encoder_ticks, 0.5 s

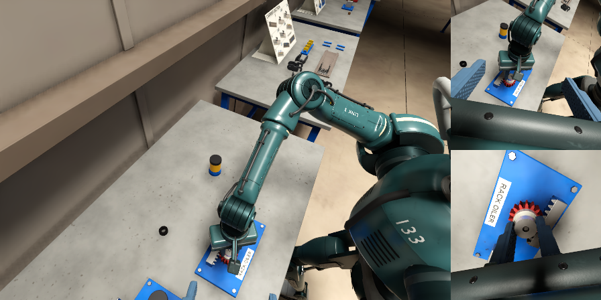R joints 114 -5 -125 88 121 -57 142, 412 64 75, -1 2 -100, 91 41 0, 29. L joints 46 60 -11 106 -51 89 -35, 396 224 326, 3 -90 -44, -99 -8 9, 110. Torso joints 394. Base. Camera 419 304 736, 10 -67 -74, -97 -23 7
3348,1993,627,3050,3427,1402,3659,29,2571,2726,1924,3256,1463,3057,1651,110,394,0,0,2048

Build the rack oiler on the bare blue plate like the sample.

3350,1993,625,3052,3429,1405,3673,27,2570,2726,1924,3257,1463,3057,1650,110,394,0,0,2048
